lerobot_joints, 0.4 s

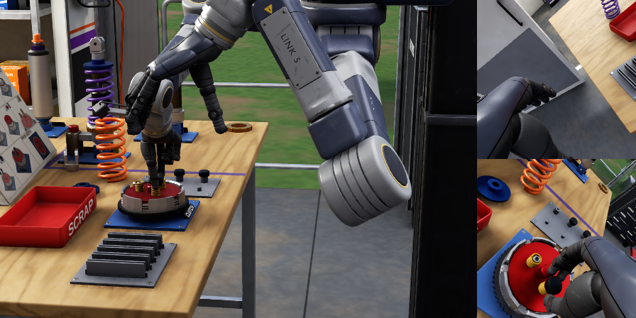R joints 4 86 -112 78 77 -103 159, 464 -89 90, 0 -1 -100, 12 -99 1, 24, tips 12 27 124, 23 66 126, 6 66 125, -10 40 57, -22 40 52. L joints -85 -67 143 127 86 -111 15, 305 369 327, 0 0 -100, -100 0 0, 96, tips 15 12 123, 21 -106 124, 4 -106 125, -13 -107 122, -28 -104 102. Torso joints 563. Base. Camera 61 1433 603, 14 -95 -29, -99 -15 -1
{"right_j1.pos": 4.4, "right_j2.pos": 86.0, "right_j3.pos": -111.6, "right_j4.pos": 78.1, "right_j5.pos": 76.6, "right_j6.pos": -102.7, "right_j7.pos": 158.7, "right_grip.pos": 25, "right_thumb_x.pos": 12.1, "right_thumb_y.pos": 26.8, "right_thumb_z.pos": 124.4, "right_index_x.pos": 23.4, "right_index_y.pos": 66.2, "right_index_z.pos": 125.6, "right_middle_x.pos": 5.6, "right_middle_y.pos": 65.9, "right_middle_z.pos": 125.0, "right_ring_x.pos": -9.7, "right_ring_y.pos": 40.4, "right_ring_z.pos": 56.8, "right_little_x.pos": -22.3, "right_little_y.pos": 40.5, "right_little_z.pos": 51.9, "left_j1.pos": -84.6, "left_j2.pos": -66.6, "left_j3.pos": 143.2, "left_j4.pos": 126.7, "left_j5.pos": 86.1, "left_j6.pos": -110.9, "left_j7.pos": 15.4, "left_grip.pos": 100, "left_thumb_x.pos": 15.0, "left_thumb_y.pos": 12.0, "left_thumb_z.pos": 123.1, "left_index_x.pos": 21.1, "left_index_y.pos": -105.7, "left_index_z.pos": 124.2, "left_middle_x.pos": 4.0, "left_middle_y.pos": -106.2, "left_middle_z.pos": 125.3, "left_ring_x.pos": -12.5, "left_ring_y.pos": -106.9, "left_ring_z.pos": 121.5, "left_little_x.pos": -28.1, "left_little_y.pos": -104.4, "left_little_z.pos": 102.2, "t1.pos": 563.3, "forward.pos": 0.0, "left.pos": 0.0, "turn_left.pos": 0.0}

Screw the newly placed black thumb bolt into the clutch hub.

{"right_j1.pos": 14.2, "right_j2.pos": 92.1, "right_j3.pos": -120.9, "right_j4.pos": 101.1, "right_j5.pos": 53.8, "right_j6.pos": -82.0, "right_j7.pos": 131.5, "right_grip.pos": 29, "right_thumb_x.pos": 14.1, "right_thumb_y.pos": 24.8, "right_thumb_z.pos": 124.4, "right_index_x.pos": 23.2, "right_index_y.pos": 67.9, "right_index_z.pos": 125.6, "right_middle_x.pos": 5.6, "right_middle_y.pos": 67.3, "right_middle_z.pos": 124.7, "right_ring_x.pos": -9.7, "right_ring_y.pos": 40.4, "right_ring_z.pos": 62.0, "right_little_x.pos": -21.1, "right_little_y.pos": 39.4, "right_little_z.pos": 57.1, "left_j1.pos": -84.4, "left_j2.pos": -65.8, "left_j3.pos": 142.7, "left_j4.pos": 127.1, "left_j5.pos": 85.4, "left_j6.pos": -110.7, "left_j7.pos": 15.0, "left_grip.pos": 100, "left_thumb_x.pos": 15.0, "left_thumb_y.pos": 12.0, "left_thumb_z.pos": 123.1, "left_index_x.pos": 21.1, "left_index_y.pos": -105.7, "left_index_z.pos": 124.2, "left_middle_x.pos": 4.0, "left_middle_y.pos": -106.2, "left_middle_z.pos": 125.3, "left_ring_x.pos": -12.5, "left_ring_y.pos": -106.9, "left_ring_z.pos": 121.5, "left_little_x.pos": -28.1, "left_little_y.pos": -104.4, "left_little_z.pos": 102.2, "t1.pos": 567.9, "forward.pos": 0.0, "left.pos": 0.0, "turn_left.pos": 0.0}
